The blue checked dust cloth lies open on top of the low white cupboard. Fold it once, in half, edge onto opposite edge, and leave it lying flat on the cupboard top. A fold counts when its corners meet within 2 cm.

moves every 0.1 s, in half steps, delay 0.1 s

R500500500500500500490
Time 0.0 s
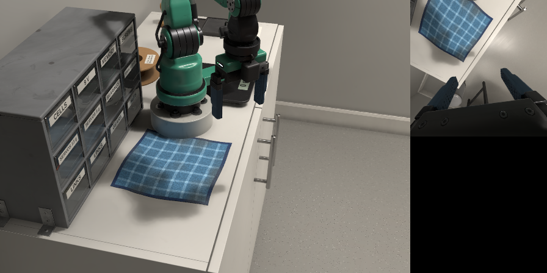C536 R516612424500600500585500552076

R486508500500510500500
R466522498500524500500
R446534497500534500500
R433542496500536500500
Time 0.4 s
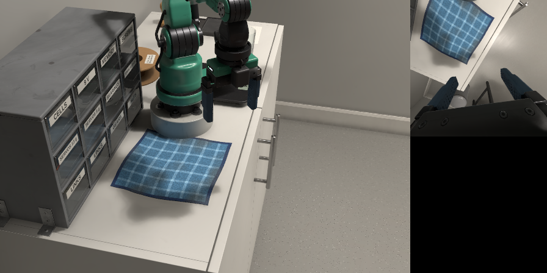C536 R510616424500600500592500539066

R428548496500536500500
R427554497500538500500
R433554496501536502500
R434558497501536502500
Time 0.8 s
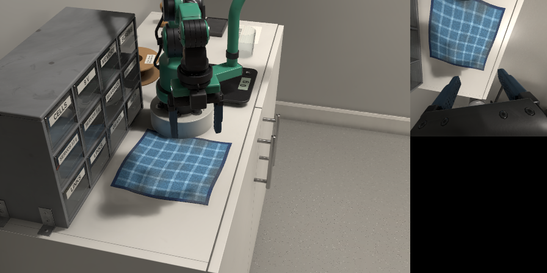C536 R496625423501600500599499516066

R438562497500536500500
R443566496498536501500
R456558498499536503500
R468546499501536502500
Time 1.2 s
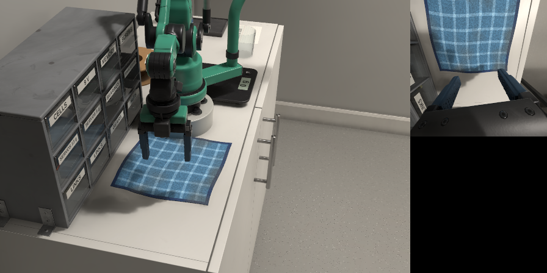C536 R483639423500600500599500489066

R483530499500526500500
R493514500
R497506499500502500500
hold
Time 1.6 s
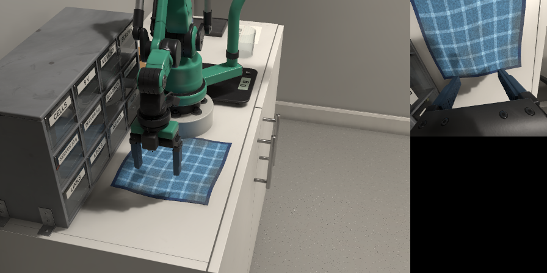C536 R480645423500600500597500474066

hold
R503504501
R503526501
R500546500
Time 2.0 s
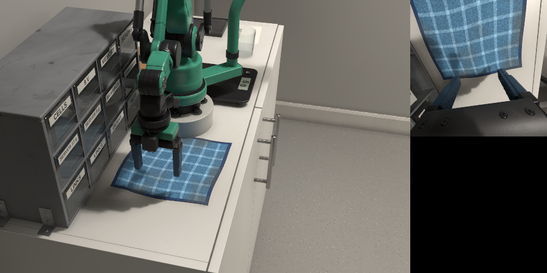C536 R480647423500600500597500474066

R500550500
R500544500
R500528500
R500514500
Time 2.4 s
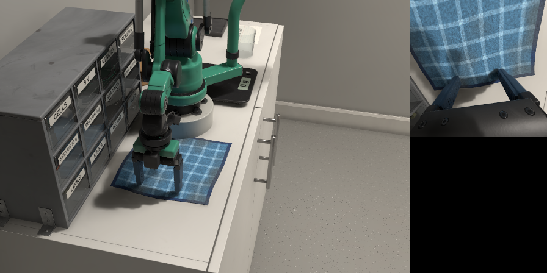C536 R480656423500600500597500474066

hold
R501502497
R499500484
R498500468
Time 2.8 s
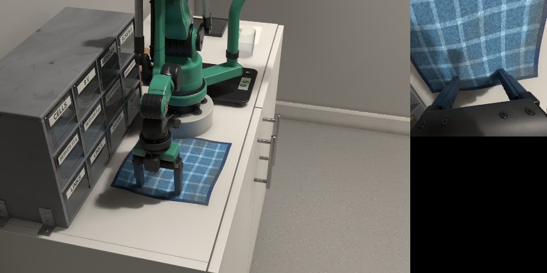C536 R480657421500600500597500474066

R500502448
R499500429
R499500422
R499502425
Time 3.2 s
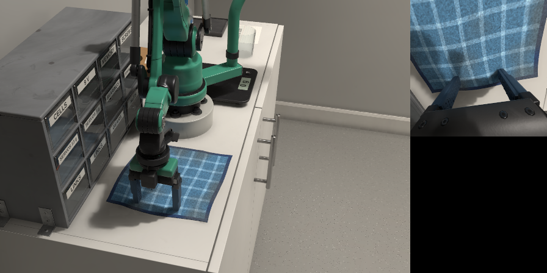C536 R480657410500600500597500474066

R498500442
R497498459
R500490481
R499480498500502500490
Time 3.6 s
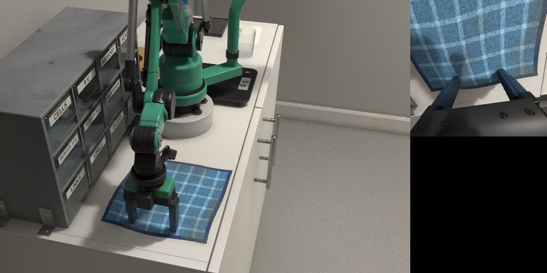C536 R479656399500600500597500474066

R492466517500502500464
R482456535500500500500
R471462554
R463476572
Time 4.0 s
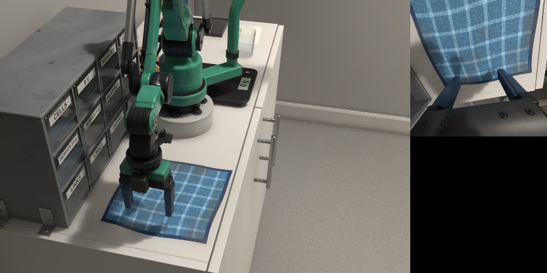C536 R476648405500600500596500473043

R458486579
R462492577
R469496563
R479500542
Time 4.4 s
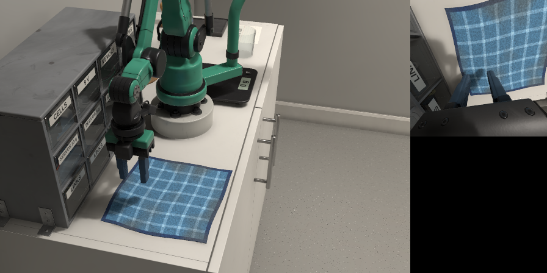C536 R469646420500600500596500473030

R489500519
R495500508
hold
hold
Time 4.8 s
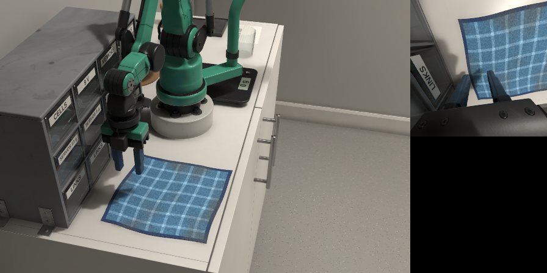C536 R467646424500600500596500473030

R500500500
hold
R500504500
R500522500
R503542501
R503546501
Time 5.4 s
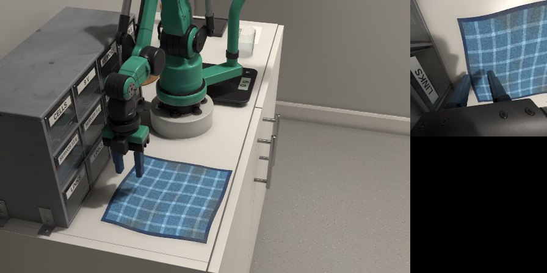C536 R467649424500600500596500473030

R503538501
R500524500
R500512500
R500506500
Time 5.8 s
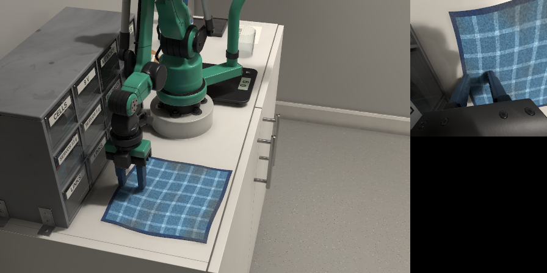C536 R467656424500600500596500473030

hold
R500502500
hold
hold
hold
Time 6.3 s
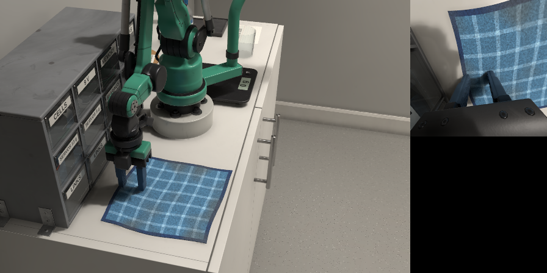C536 R467657424500600500596500473030

hold
hold
R500502500500500500493
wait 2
R500502500500500500504
R500502500500500500506
R500502500499500498509
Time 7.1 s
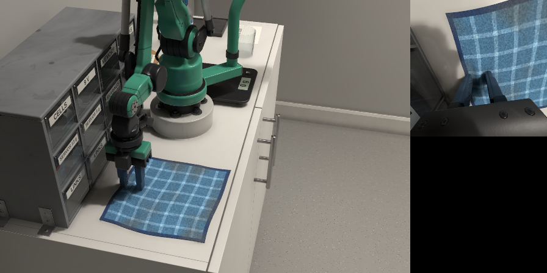C536 R467657424500600500596500473023

hold
hold
R502502499500500500493
hold
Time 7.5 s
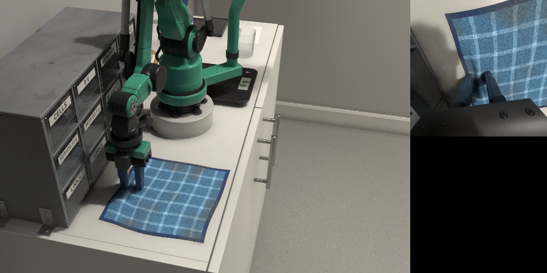C536 R467657424500600500596500473022

hold
R500502500
hold
hold
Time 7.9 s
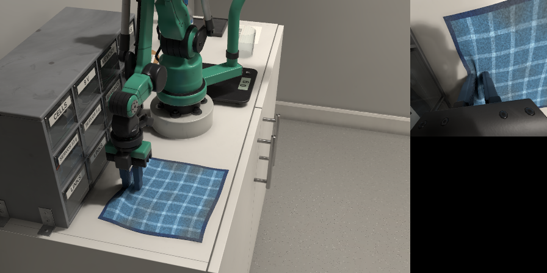C536 R467657424500600500596500473014

R500502500500500500495
hold
R500502500500500500497
hold
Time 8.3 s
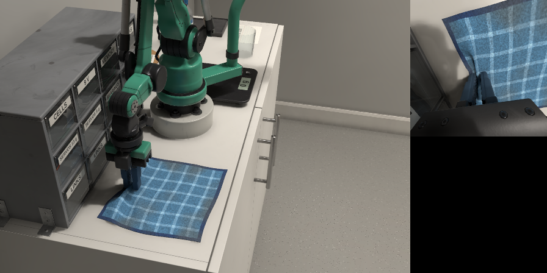C536 R467657424500600500596500473008

R500502500500500500506
hold
hold
hold
R500504500500500500497
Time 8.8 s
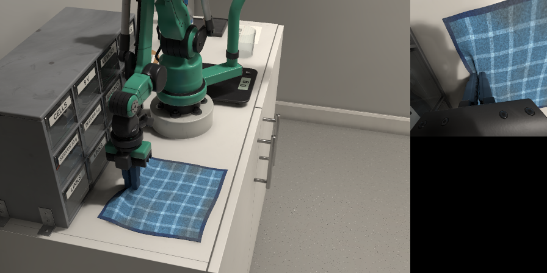C536 R467657424500600500596500473006

R500502500
hold
R500502500500498500504
hold
R500502500500500500504
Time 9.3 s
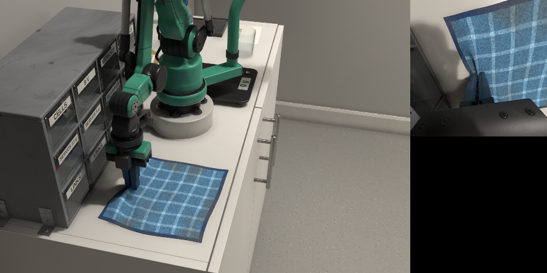C536 R467657424500600500597500474002

hold
hold
hold
hold
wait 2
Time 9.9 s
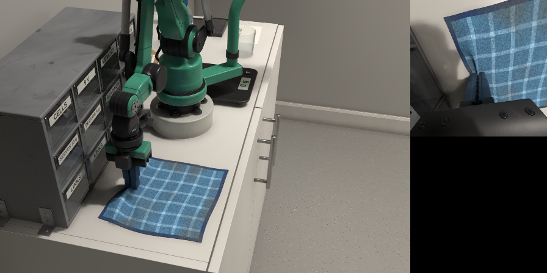C536 R467657424499600500596500474002

hold
R502486499
R506472498
R514462496
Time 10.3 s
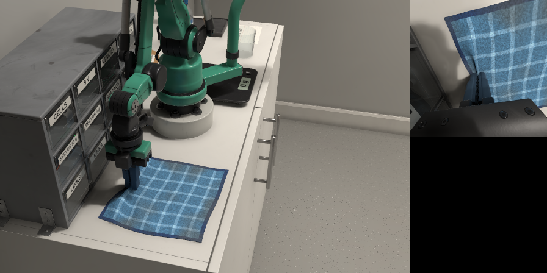C536 R467656424500600500596500474002

R525456494
R537456491
R548462486
R556472483
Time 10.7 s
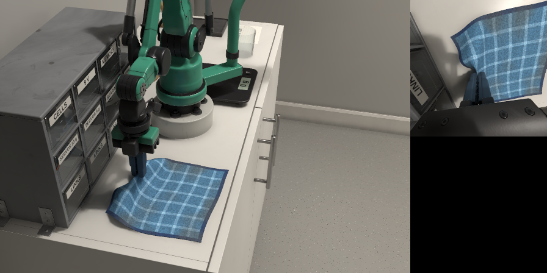C536 R472647423499600500597501474002

R565482482
R566496481
R562510482
R558522484
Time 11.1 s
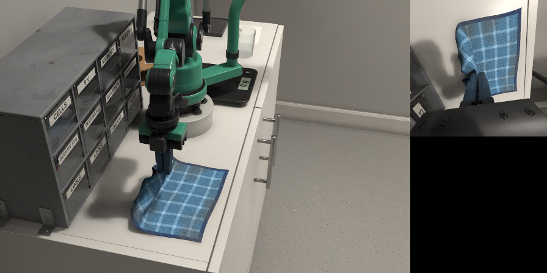C536 R485643419499600500597501474002

R552530485
R537530491
R522526493
R514518496
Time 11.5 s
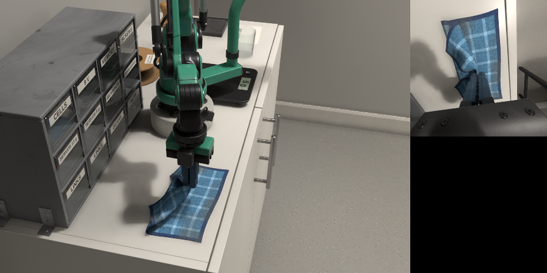C536 R497649415499600500596501474002

hold
hold
R500500500
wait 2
R505512497500500500490
R508522495500500500512
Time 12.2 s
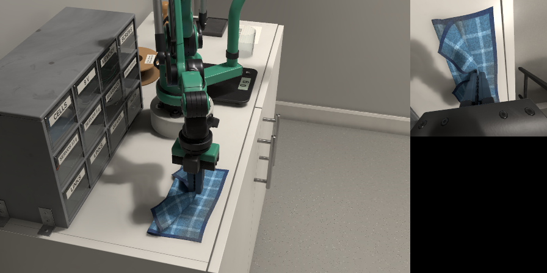C536 R498651415500600500596500474002

R507516496
hold
hold
hold
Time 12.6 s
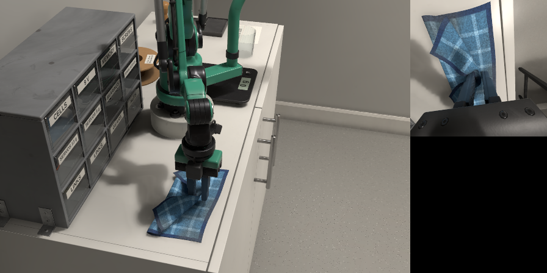C536 R499654414500600500597500474014

hold
R500494500
R500478500
R498464501500508500486
R489466502500544500500
